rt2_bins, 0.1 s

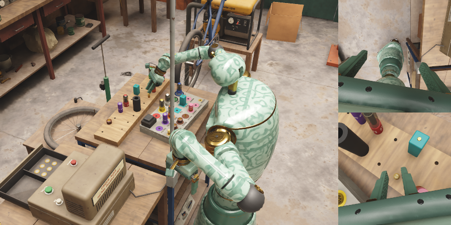R 597 -362 93, 43 35 -83, 62 -79 -1, 28. L 152 451 334, 0 -1 -100, 90 -43 0, 110. Base. Camera -83 1302 1390, 24 -73 -64, -95 -31 0

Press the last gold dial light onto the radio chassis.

0 128 128 128 128 128 128 191 128 128 128 128 128 128 0 128 128 128
